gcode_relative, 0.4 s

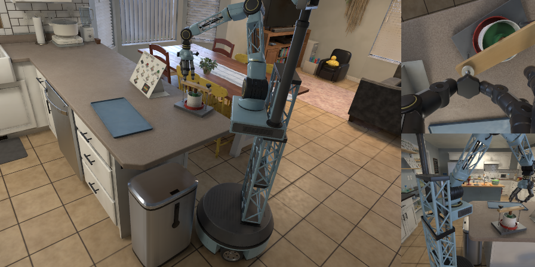R 542 -360 265, 1 0 -100, -51 86 -1, 32, tips 0 -29 175, 30 95 176, 0 26 178, -30 95 177. Base. Camera 248 1515 923, 6 -85 -52, -99 -13 10

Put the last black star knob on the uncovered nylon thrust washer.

G91 G1 X-1.3 Y-0.8 Z-8.3 A0.2 B-0.1 C0.3 S16.7
